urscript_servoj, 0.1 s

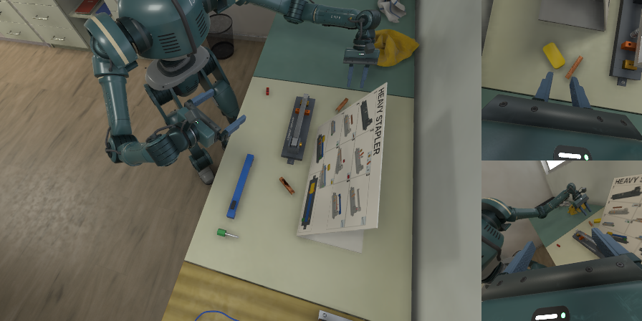R joints 47 31 -19 94 -62 85 -41, 460 -94 303, -14 97 -20, 98 11 -16, 110. L joints 37 49 -14 74 -106 85 -61, 554 407 82, 35 -40 -85, -85 -52 -11, 34. Torso joints 369. Base. Camera 881 -312 851, -43 23 -88, 64 76 -11
servoj([0.8159, 0.5405, -0.3391, 1.6460, -1.0885, 1.4855, -0.7099]) # right
rq_move(0) # right
servoj([0.6414, 0.8472, -0.2388, 1.2924, -1.8546, 1.4897, -1.0595]) # left
rq_move(177) # left
set_torso([0.369])
set_base([0.000, 0.000, 0.0000])

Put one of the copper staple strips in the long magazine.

servoj([0.8148, 0.5405, -0.3388, 1.6460, -1.0884, 1.4856, -0.7107]) # right
servoj([0.6861, 0.7607, -0.1970, 1.2233, -1.8441, 1.5905, -1.1365]) # left
set_base([0.000, 0.000, 0.0004])
